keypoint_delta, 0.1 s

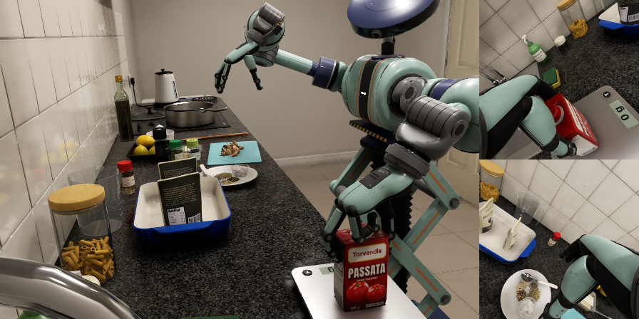R -8 162 1241, 0 100 0, -99 0 -16, 96, tips 15 -12 123, 21 106 124, 4 106 125, -13 107 122. L 170 332 581, 2 100 1, 98 -2 18, 68, tips 16 -3 125, 24 -86 125, 7 -86 125, -11 -43 55. Camera 452, -2 29 96, 100 5 0

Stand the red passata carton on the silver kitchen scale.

R501499500499500501499500501 L500501501486501498515500503t500481500i499510500m500510499r500500500
